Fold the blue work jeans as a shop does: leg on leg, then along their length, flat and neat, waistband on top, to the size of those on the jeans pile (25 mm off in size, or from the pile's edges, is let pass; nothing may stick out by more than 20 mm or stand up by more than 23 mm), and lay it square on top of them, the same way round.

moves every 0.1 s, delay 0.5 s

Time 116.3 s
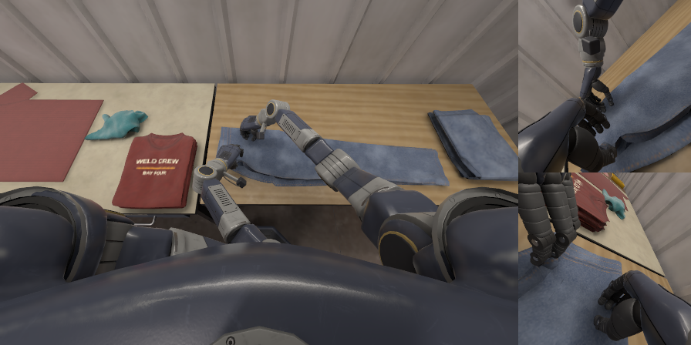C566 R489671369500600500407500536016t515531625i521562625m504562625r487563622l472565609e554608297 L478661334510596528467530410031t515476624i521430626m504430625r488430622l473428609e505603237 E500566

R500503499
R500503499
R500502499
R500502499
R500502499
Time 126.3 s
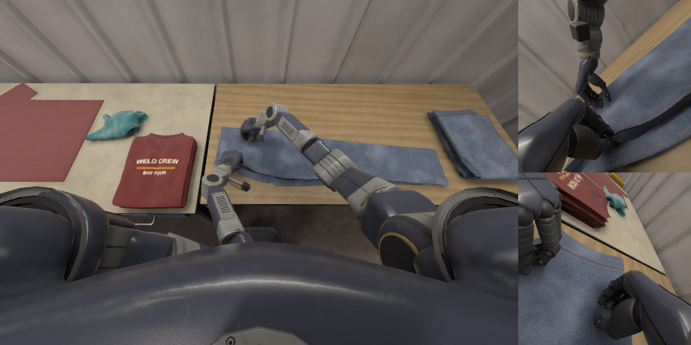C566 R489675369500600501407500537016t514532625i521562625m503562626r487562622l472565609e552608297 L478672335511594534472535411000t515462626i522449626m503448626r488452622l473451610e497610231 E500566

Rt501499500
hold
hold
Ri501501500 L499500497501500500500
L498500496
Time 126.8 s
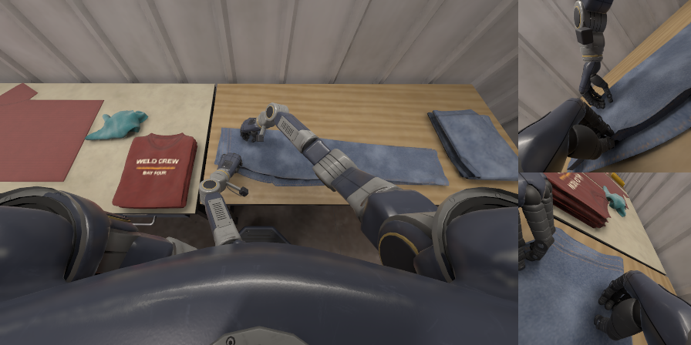C566 R489675369500600501407500537016t515532624i520563625m504562625r487562622l472565609e552608297 L478672333512592537473539412000t515462626i522449626m503448626r488452622l473451610e495610228 E500566

Rm499501500 L498500495501500499500
L499499495502500499500
L499500495502500500500
L499500494501500500500
L498500494501500499500e501499498
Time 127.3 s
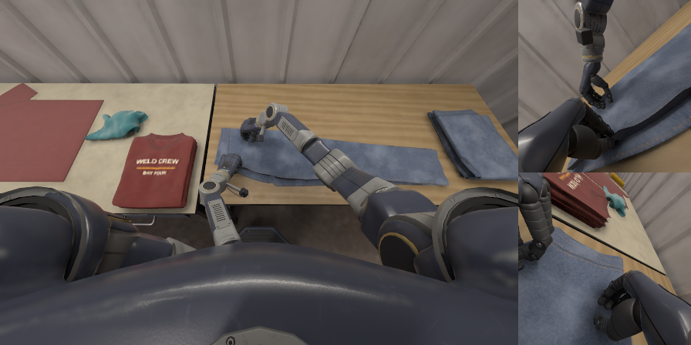C566 R489675369500600501407500537016t515531624i521562625m505562625r487562622l472565609e552608297 L478672333512591539473540413000t515461625i522448626m503448626r488452622l473451610e495610227 E500566

L499500494502501499500e501499498
Ri499502501m500502501 L499500494502501500500
L498500494501500500500
L498500494501500499500
L499499494501500499500e504497501
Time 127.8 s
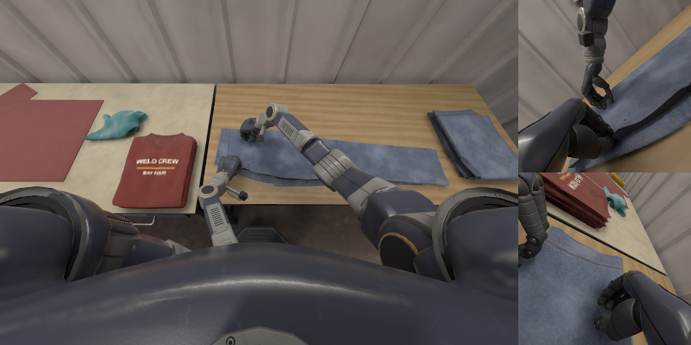C566 R489675369500600501407500537015t515532624i522562625m504562625r487562622l472565609e552608297 L477672331513590542474544414000t515459625i523447627m503448626r488453622l473451610e494610225 E500566

L499500495501500500500e506496502
Rt498500500
Ri500503501
hold
hold
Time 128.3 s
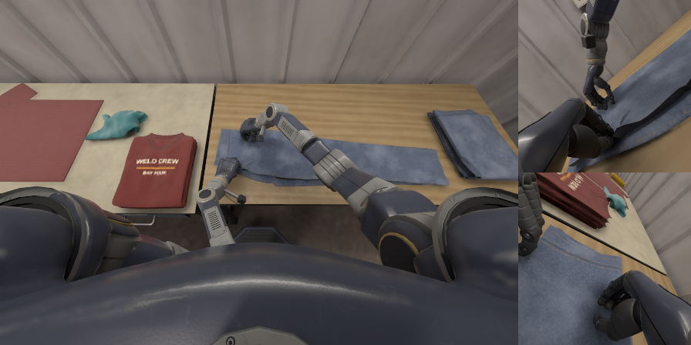C566 R489675369500600500407500537015t516531624i521561625m504562625r487562622l472565609e552609297 L477671329514588545474548416000t515457624i523446627m503448626r488453622l473451610e494610224 E500566

Rt497499500r500501500 L500500498
L500501500
L500501501
L501501501499501500500
Rt496499500 L501501501
L500501500
Rt496499501r500499500
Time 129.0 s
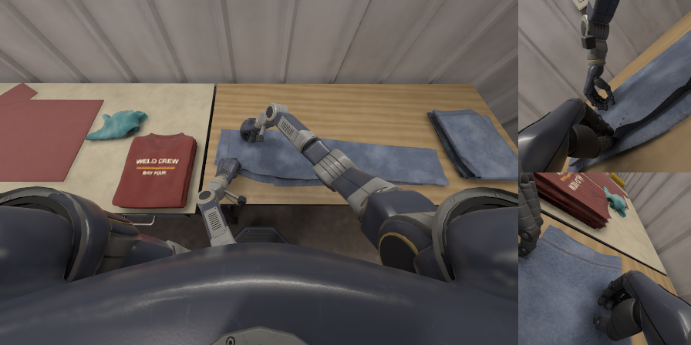C566 R489675369500600500407500537015t516532624i521562626m504562625r487563622l472565609e552609297 L477672330514588546474548416000t515457624i523446627m503448626r488453622l473451610e495610225 E500566

Ri500503500
Lt502482493
L500499499t501488495i497511496m501502498r499497500l499497500
Lt501503499i498498499m501492500r499486501l498490501
Rt496498500r500501500 Lt500515500i499488500m501486500r499483501l499483500
Rm500501501 Lt501517500i499485499m501488500r500484499l500483500
Lt500515500i500486498m500489500r501490499
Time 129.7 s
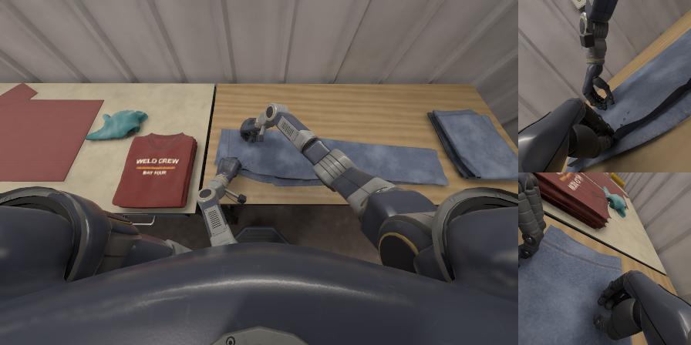C566 R489675369500600500407500537015t516532625i521562625m504562625r487562622l472565609e552609297 L477672331515588545473548416000t515457624i523446627m503448626r488453622l473451610e494610226 E500566

Lt500506500i500493499m500494500l501494499
Rt496498500 Li500498500m500497500
Rt496498499 Li500501500
hold
L501499499
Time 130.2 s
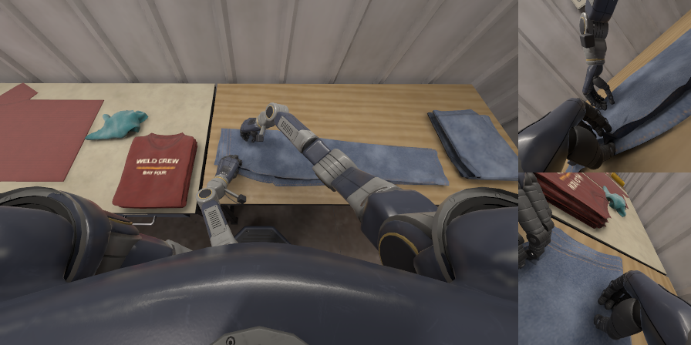C566 R489675369500600501407500537016t515532625i521563625m504562625r487563622l472565609e552608297 L477672331515588545473548416029t515475624i521431626m504432625r487432622l472431610e494610226 E500566

Rt498498500r500499500l500499500
R502505499t501503500i500499500m500499500r500495500l500494500 L500499500
Rt502508498i500497499m500497499r500495500 L500498500500499500500
Rt502510498i500495499
Ri500496499r500498500 L500499499
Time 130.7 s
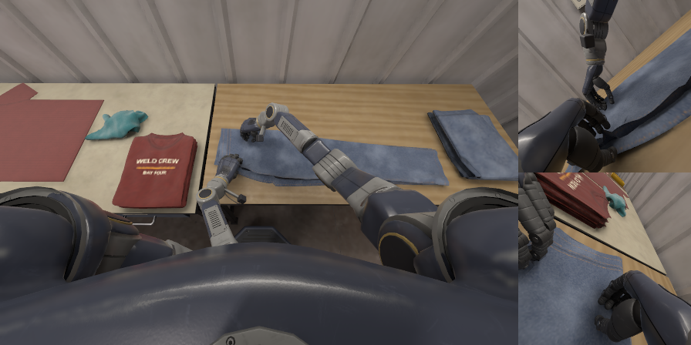C566 R489675369500600501407500537016t514531624i521563625m504562625r487563622l472565609e552608297 L477672330515588545473548416030t515476624i521431626m504431625r487431622l473429609e494610225 E500566

R501504498t501505499i500498500 L500499499
Rt500501500r500499500l500499500
Rt500499500r500499500 L500499499
R501505498t500498501i500500501r500498500
Rt500497501i500501501m500500501
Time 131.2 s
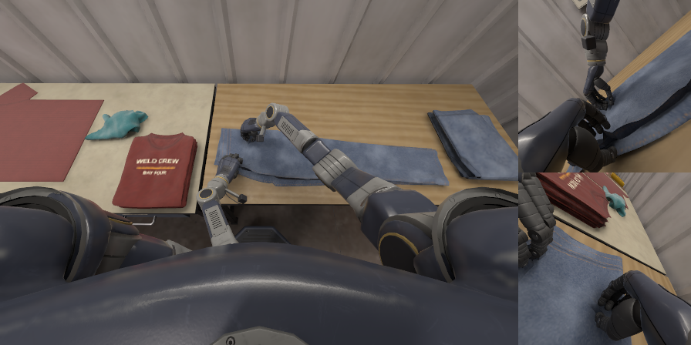C566 R489675370500600501407500537007t516537623i521559624m504560624r487558622l472559609e552608297 L477671330514588545474547416030t515476624i521431626m504431625r487431622l473429609e495609225 E500566

Rl500499500
Rm500500501r500499500
hold
Rl501499500 L499498496e504496501
L499496491501500500500e509492500
Rt500497501 L497491487e513488500
L496486484e516485501
L493482483e514485499
L490479483499500501500e512486499
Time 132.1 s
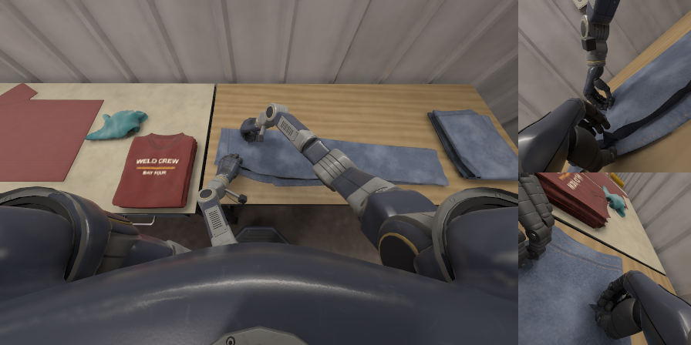C566 R489675370500600501407499537007t515537623i521558625m504559625r487555622l472557609e552608297 L477671330514588545474547416030t515475624i521431626m504431625r487431622l473429609e496609225 E500566

L488477484497501501500e510488500
L487477486497500500500e506491500
L486477488497500501500e504494499
L486476488496500501500
L486477489496500501500
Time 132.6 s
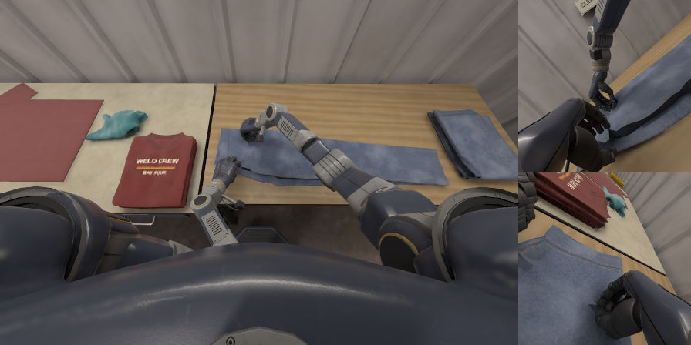C566 R489675370500600501407499537007t516536623i521558625m504559625r487555622l473556609e552608297 L475663322514588546474548416030t515475624i521431626m504431625r487431622l473429609e503601224 E500566

L488480491497500501500
L490484493498500500500
L493488495498500500500e500502504
L496494497e501501504
L498498499e500500502
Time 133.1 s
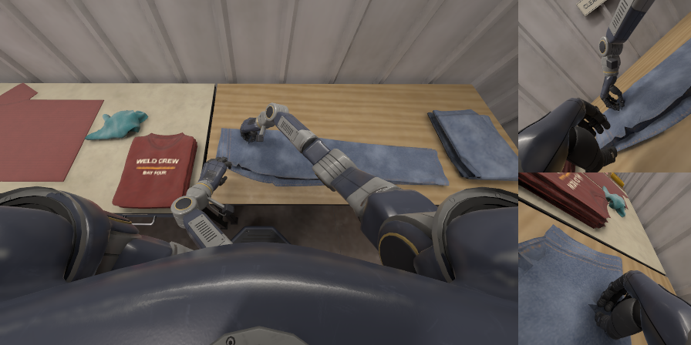C566 R489675370500600501407499537007t516536623i521558625m504559625r487555622l473556609e552608297 L467650315512591540473542414030t515475624i521431626m504431625r487431622l473429609e506597224 E500566

hold
hold
hold
hold
Re495504497
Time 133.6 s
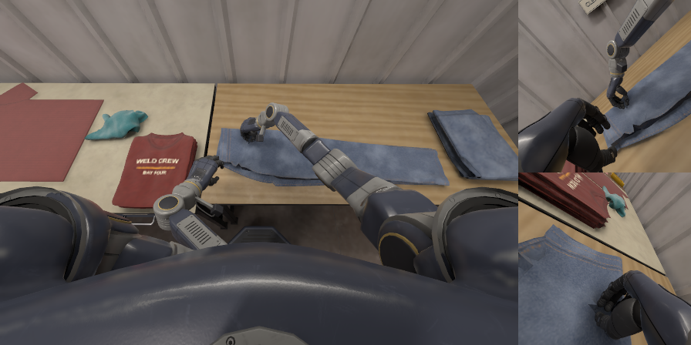C566 R489675370500600501407499537007t516536623i521558625m504559625r487555622l473556609e552608297 L463644312512592537473539412030t515475624i521431626m504431625r487431622l473429609e506598224 E500566

hold
R502503497e493504495
R503497497499499499500t499495501i500505501m500503501r500504500l499505500e494504495
R503488497t499491501i500508500m500507500r500511500l500507500
R503476498499500500500t500490501i500508500m500509500l500510500
R506467496499502500500i500506500r500509500l500508500
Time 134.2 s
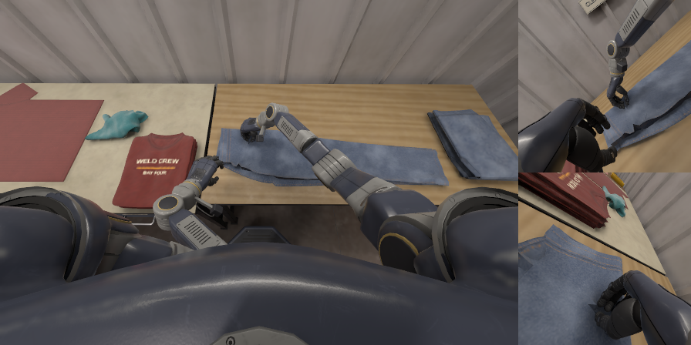C566 R489675370500600501407499537007t516536623i521558625m504559625r487555622l473556609e551609297 L463644312512592537473539412030t515475624i521431626m504431625r487431622l473429609e506598224 E500566

R511467490500506501500r500506500l500508500
R515471485501510502500
R517476483501512502500
R517480483501513502500
R516483484501513502500 L500500499
